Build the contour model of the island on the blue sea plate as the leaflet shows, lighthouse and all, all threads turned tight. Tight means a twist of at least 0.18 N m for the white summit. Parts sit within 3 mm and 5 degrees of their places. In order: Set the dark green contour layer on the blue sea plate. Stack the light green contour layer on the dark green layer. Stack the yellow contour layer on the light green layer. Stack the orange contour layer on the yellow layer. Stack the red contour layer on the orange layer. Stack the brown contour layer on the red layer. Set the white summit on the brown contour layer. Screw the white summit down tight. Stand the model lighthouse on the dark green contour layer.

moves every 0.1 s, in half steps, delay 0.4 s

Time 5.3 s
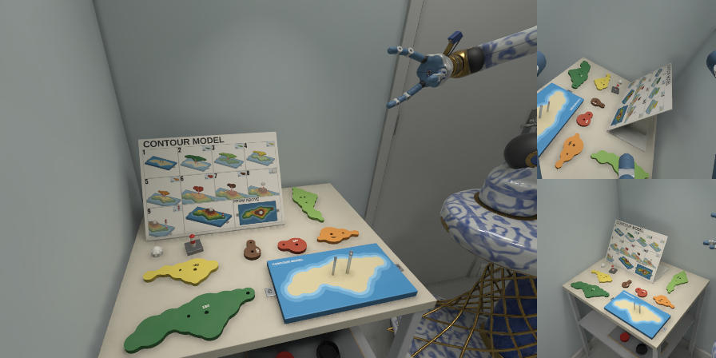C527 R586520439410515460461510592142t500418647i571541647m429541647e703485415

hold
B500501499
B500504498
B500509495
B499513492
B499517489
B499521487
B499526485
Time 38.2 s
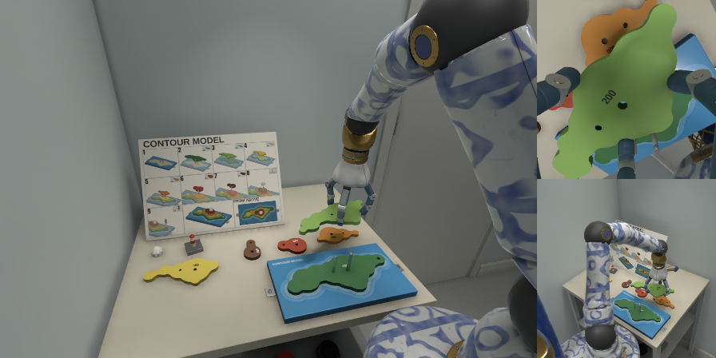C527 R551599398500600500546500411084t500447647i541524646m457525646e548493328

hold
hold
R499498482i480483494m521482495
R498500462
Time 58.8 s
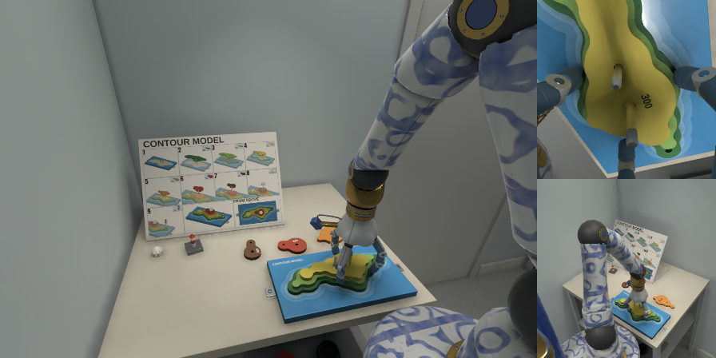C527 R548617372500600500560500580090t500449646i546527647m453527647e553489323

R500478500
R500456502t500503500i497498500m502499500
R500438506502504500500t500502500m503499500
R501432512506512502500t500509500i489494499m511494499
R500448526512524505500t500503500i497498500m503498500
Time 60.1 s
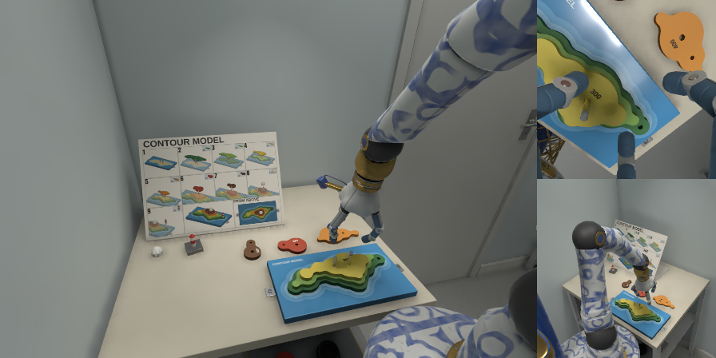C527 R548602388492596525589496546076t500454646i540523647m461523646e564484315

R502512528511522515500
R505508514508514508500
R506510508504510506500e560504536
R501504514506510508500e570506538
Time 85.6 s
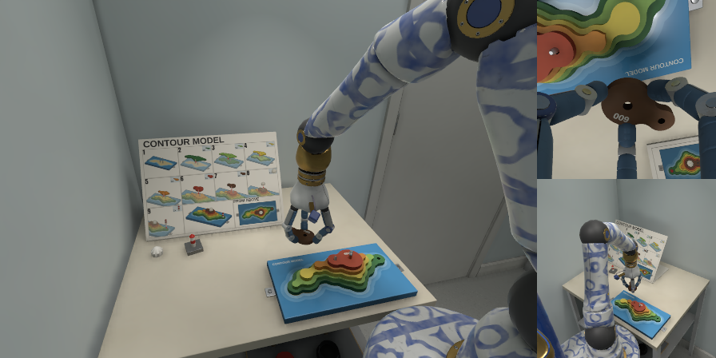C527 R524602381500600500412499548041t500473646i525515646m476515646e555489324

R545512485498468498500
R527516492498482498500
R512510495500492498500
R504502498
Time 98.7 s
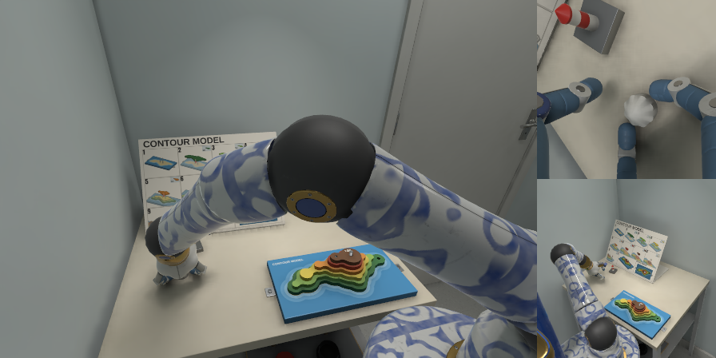C527 R444624377481582554529557423049t500467647i527516646m472516646e510523306

R500502500475500490500t500506498i494497498m506497498
R502502502459500486500t500510497i488494496m511494496
R500502502449500481500t500512497i485492495m514493495
R500502502445500481500t500496502i504502502m496502502
R500504500449500483500i508505504m493505504
R502504500459500487500i509507503m492507503
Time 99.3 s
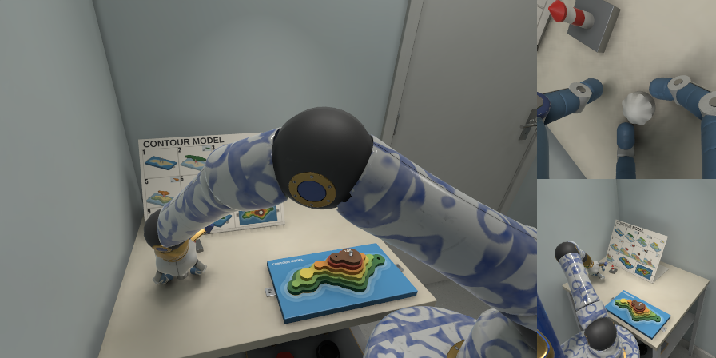C527 R445625376486589544531546417042t500471645i525514645m475514645e513523319

R502504500472500492500t500502500i499500501m500501501
Rt500505500i495498500m504498500
Rt500505500
Rt500505500i495497500m505497500
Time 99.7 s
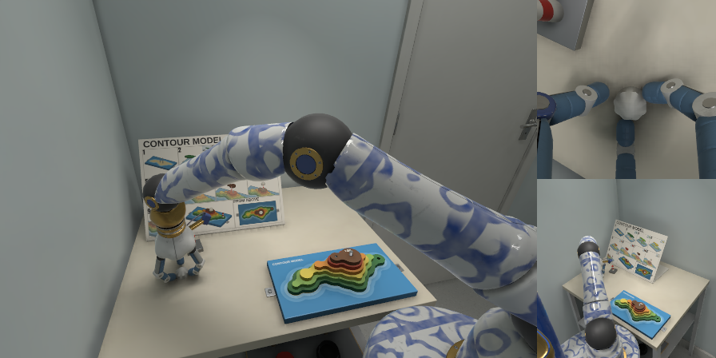C527 R445626375498600509534509406043t500470646i526514647m475514646e514534337

R500500500500500500500t500505500i495497500m505497500
Rt500505500i495497500m505497500
Rt500505500i495497500m505497500
Rt500505500i495497500m505497500
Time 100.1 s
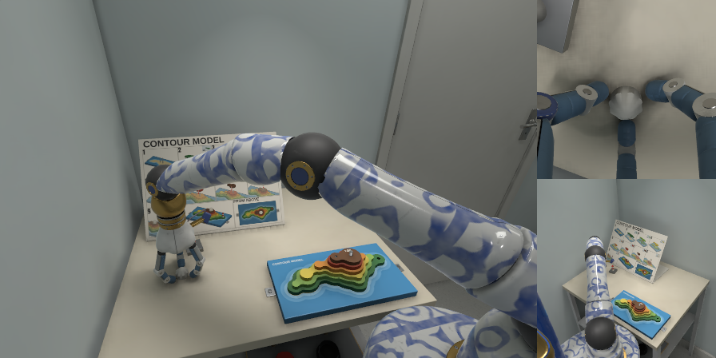C527 R445626375501600500534500406038t500474647i523514647m476514647e514538339

Rt500502499i496498498m504498498
Rt500507497i490494495m510494495
Rt500511494i485491491m515491491
Rt500512494m516491491
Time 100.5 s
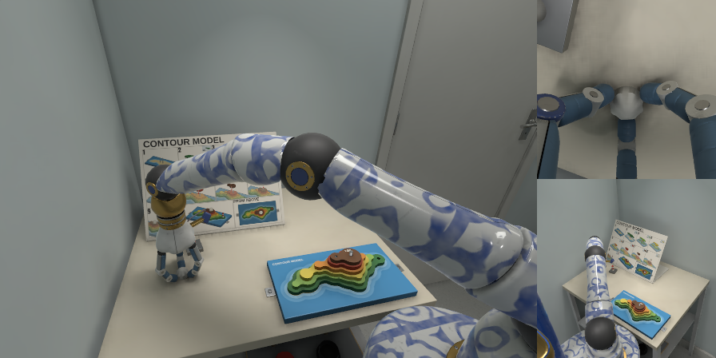C527 R445626375501600500534500406028t500479647i519511647m481511647e514538339

hold
Rm515491492
hold
Ri485493493
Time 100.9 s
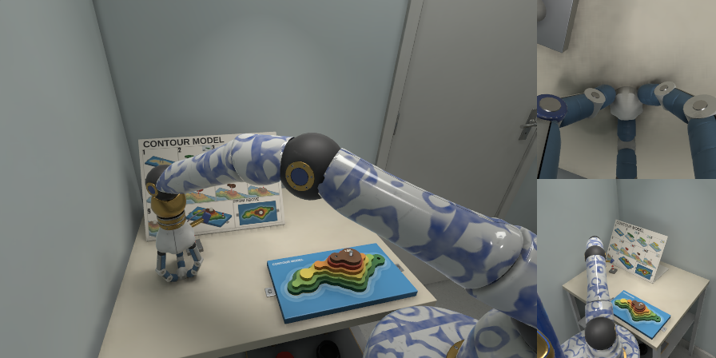C527 R445626375501600500534500406024t500481646i517509646m482510646e514538339

hold
R500496500
R502478500
R508460500
R534454500500504500500
R566458500500510500500
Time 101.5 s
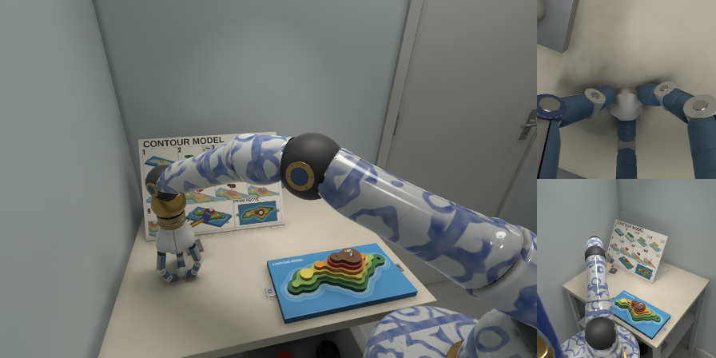C527 R445626375501600500534500406024t500481646i517510646m482510646e514538339

R596456502500514500500e559396488
R614456501498516498500e569396482
R624456499498518498500
R626458500498518498500
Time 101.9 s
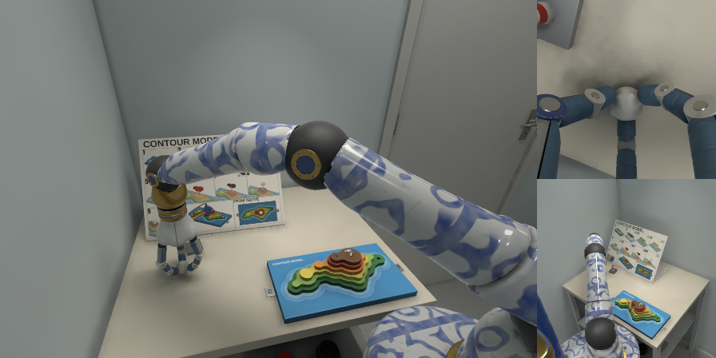C527 R450619375500600501532501405024t500481646i517510646m482510646e520525339

R626462500498516498500
R626464500498516498500
R628468500500518498500
R628472500500518498500
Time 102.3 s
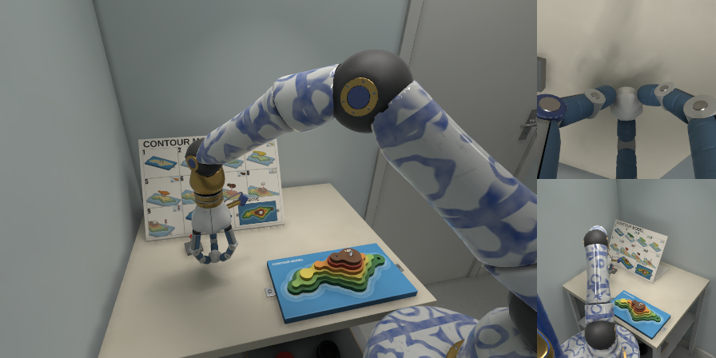C527 R474610375500600501520501402024t500481646i517510646m482510646e536504335

R630478500498518496500
R630484502498518496500
R630490502498518498500
R630496500498518498500
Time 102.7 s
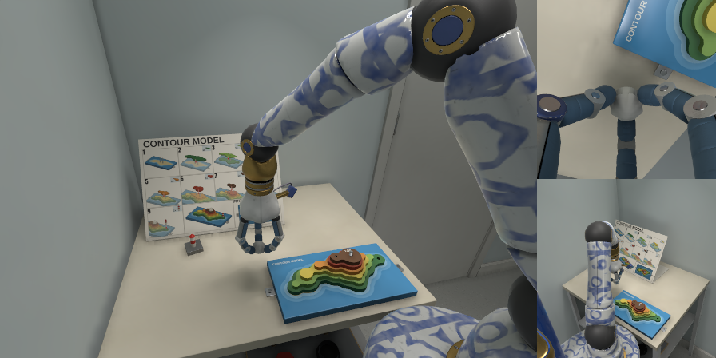C527 R501603374499600501508501400024t500481646i517510646m482510646e553491329

R616502501498516498500
R598506502500514498500
R568512502500510498500
R540516500500506498500
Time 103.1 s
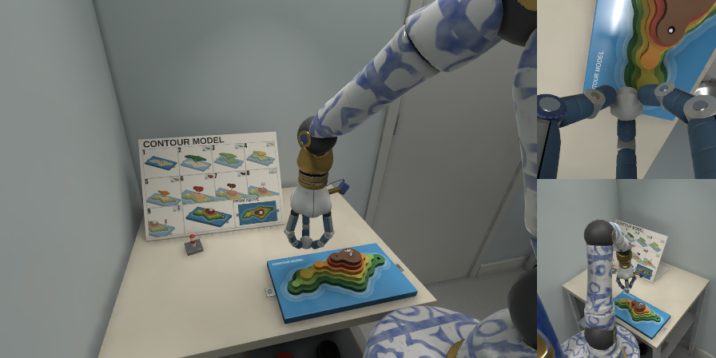C527 R528600373500600500494500400024t500481646i517510646m482510646e568485322

R518510501
hold
R502500500
R500500500
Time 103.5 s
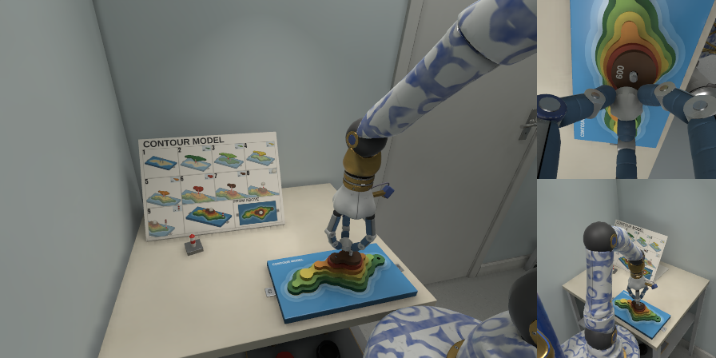C527 R547601373500600500485500401024t500481646i517510646m482510646e573483319

hold
R500504498
R502508498500500498500
R502510498
R500508500
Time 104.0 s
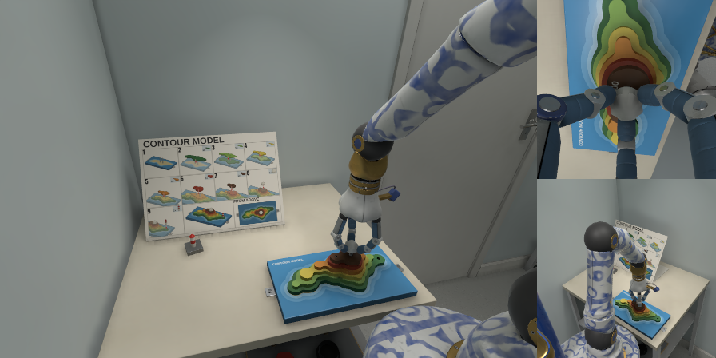C527 R548602373500600500485500401024t500481646i517510646m482510646e573483320

R500508500
R500508500
hold
hold
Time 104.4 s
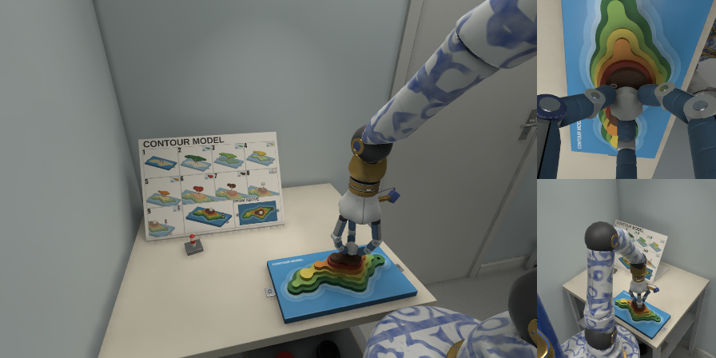C527 R548604372501600500485500401024t500481646i517510646m482510646e572484321

hold
R500504500t500513494i482492491m518489490e492502500
R500508500500508500500t500514493m519488489
R500506500500546500500
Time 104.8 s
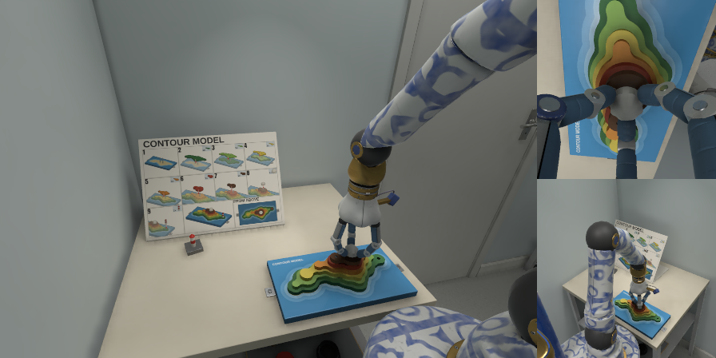C527 R548605373501600500485500401024t500481646i517510646m482510646e572484321

R500506500500590500500i481492490
R500504500500612500500
R498504500500616500500
R498504500500616500500
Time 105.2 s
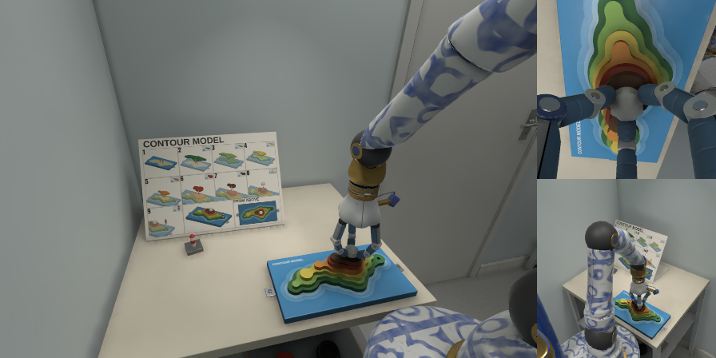C527 R549606373501600500472500404024t500481646i517510646m483510646e570484321

R500504500500618500500
R500504500500616500500
R500504500500616500500e482504497
R500504500500616500500
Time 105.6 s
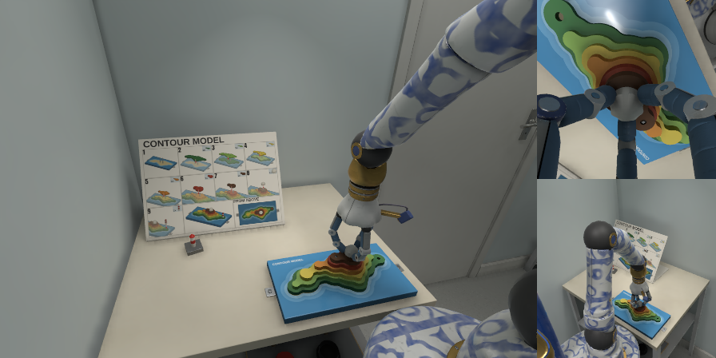C527 R549606372501600500410501455024t500481646i517510646m483510646e569484321

R500504500500616500500
R500504502500616500500
R500504502500618498500
R500504500500616498500
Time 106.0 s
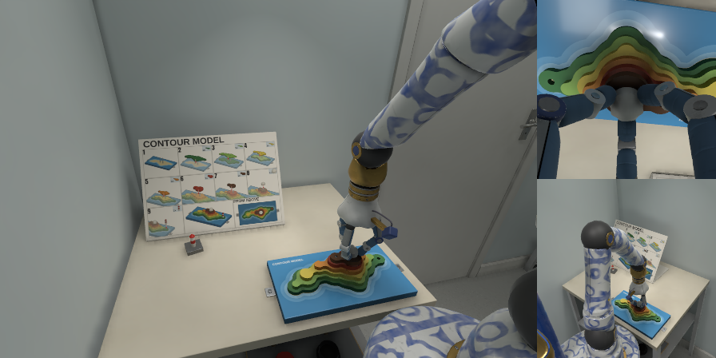C527 R548606372501600500404501527023t500481646i517510646m483510646e567484320

R500504500500616500500
R502504500500618500500e478504495
R502504500500618500500
R502504500500618500500
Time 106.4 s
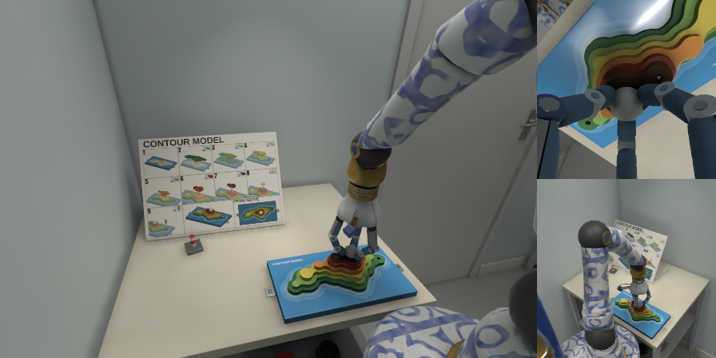C527 R548606372501600500466501594023t500481646i517510646m483510646e564485318

R502504500500616500500
R502506500500616500500
R502506500500616498500e467510488
R502504498500618498500
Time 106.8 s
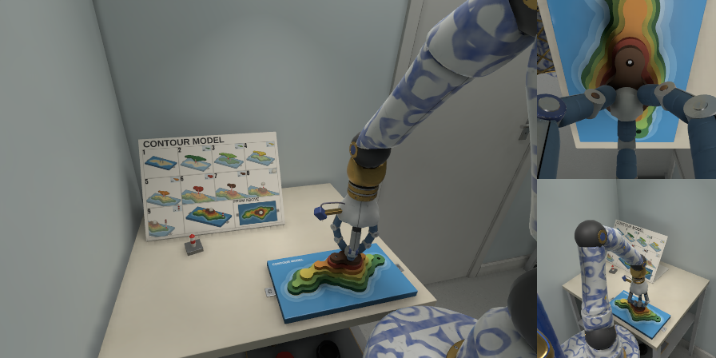C527 R548606372501600499548500587024t500481646i517509646m483510646e561485317

R500504498500616498500
R502506498500616500500
R502506498500616500500e453516485
R500504498500618498500
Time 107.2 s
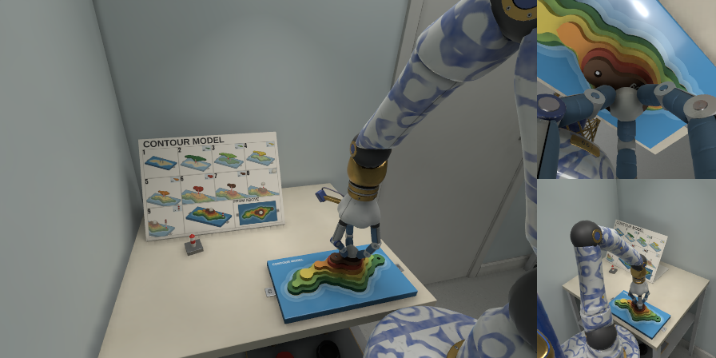C527 R548606373501600499598499522023t500481646i517509646m483510646e555487315

R500504498500612498500t500510496i486495494m514490493
R500506498500578500500t500503499i495498498m505497498
R500504498500538500500t500499500i501500500m499500500
R500504500500508500500t500499500i501501500m499501500
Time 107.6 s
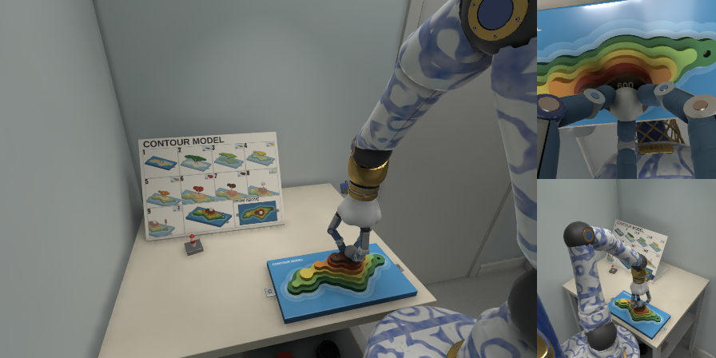C527 R548606373501600499581499442024t500481646i517509646m483510646e546490311

R500504500500484498500t500498500i501501500m498500500
R500502498500444500500t500498500i501501500m498501500
R500500498500406500500t500497500i502502500m497501500
R502498500500388500500
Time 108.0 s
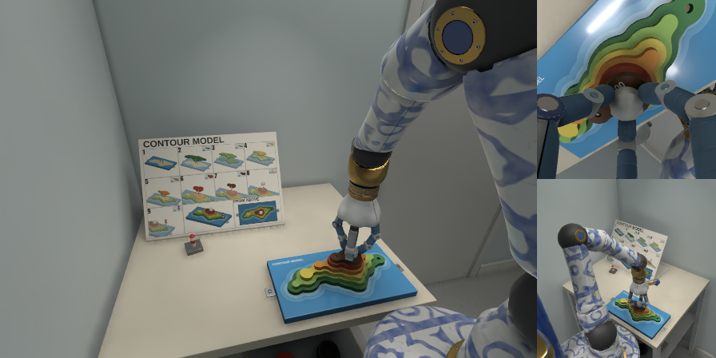C527 R548606373500600500556499417027t500479646i520510646m481511646e542492310

R500498500500384500500
R500498500498382502500t500499500i501501500m499501500
R500500500498384500500t500499500i501501500m499501500
R500500502500384500500t500498500
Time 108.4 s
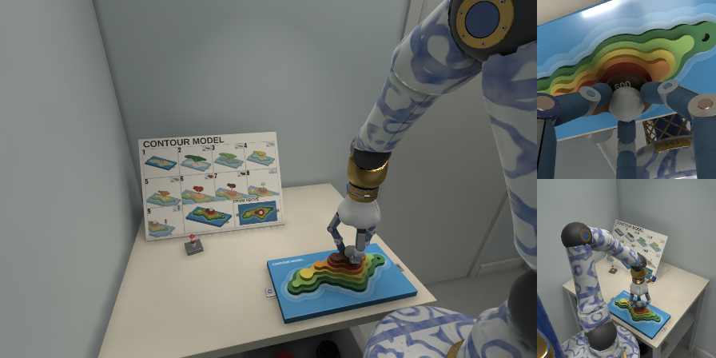C527 R548606372501600500593499463033t500476646i521512646m479512646e549489312

R500500500500382502500
R502498500498382502500
R500498500500384500500
R500500500500386500500
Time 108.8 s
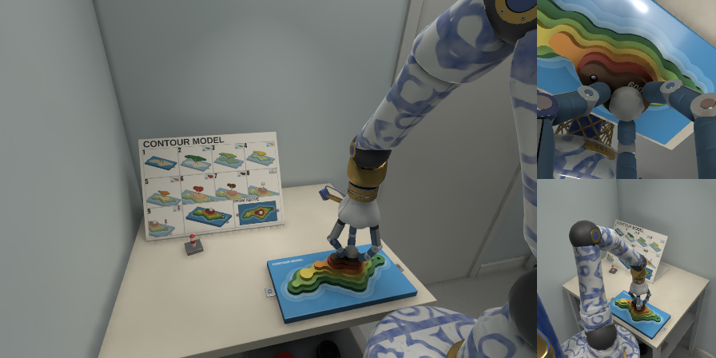C527 R548606373501600499593499536035t500475646i522513646m478513646e555487315

R500500500500384500500
R500500500498384500500
R500500500498384500500
R500500500498384500500e508500504
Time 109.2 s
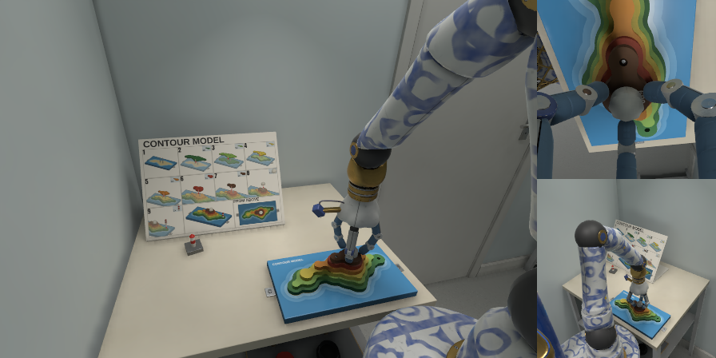C527 R548606372501600500523500597036t500474646i522513646m477513646e562485318

R500500500500382502500
R500500500500382502500
R502498500500382500500
R500498500500382500500
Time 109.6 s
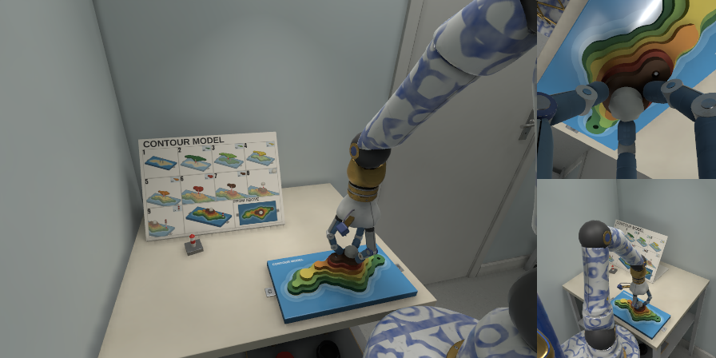C527 R548606373501600499441501581037t500474646i522513646m477513646e565485319

R500500500498384500500
R500500500498384500500
R500500500500384500500
R500500498500382500500
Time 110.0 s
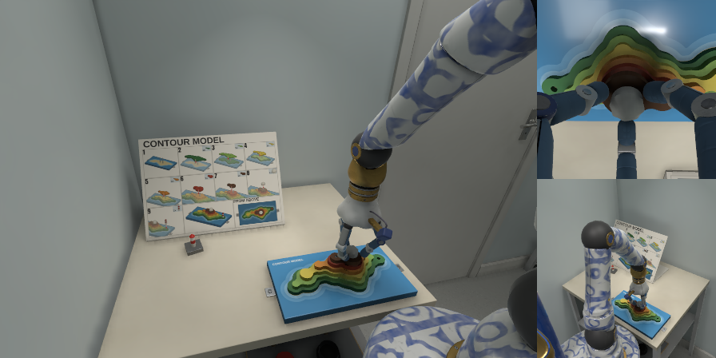C527 R548606372501600500400501508037t500474646i522513646m477513646e568484320

R500500500500382500500t500502500i498499500m502499500
R500500500500382500500t500504500i496498500m504498500
R502500500500390500500e502500500
R500500500500432502500t500504500i496498500m504498500
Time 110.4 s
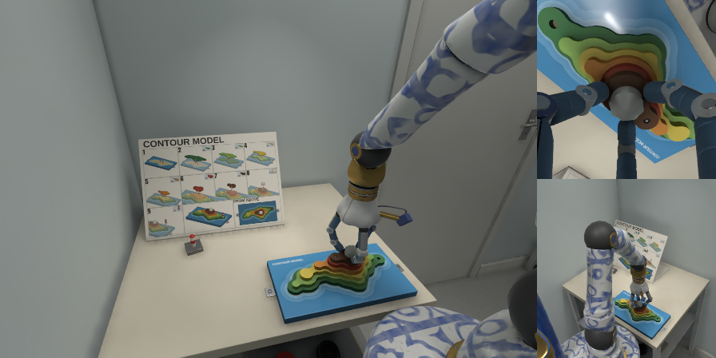C527 R548606372501600499429500430037t500474646i522513646m477513646e570484321

Rt500504500i497498500m503498500
R500500500500496500500t500501500i498499499m502499499
Rt500504498i493496497m507496497
R500500500t500508496i488493494m512493494
